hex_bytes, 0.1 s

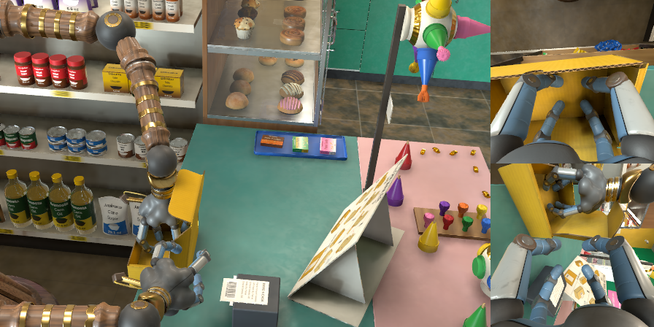R -110 991 1027, 23 33 91, 78 -62 2, 64, tips 0 -42 179, 39 1 178, 0 42 179, -42 0 179. L -187 1119 1240, -1 100 1, -58 -1 81, 56, tips 0 38 179, 38 1 179, -1 -38 179, -37 0 179. Base. Camera 1140, 2 56 83, 100 -3 0

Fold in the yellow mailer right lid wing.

8617D08817E082D83FAAC800800800800800800800800800800800800800800800800800800ACB8008008007F57F27F9800800800800800800800800800
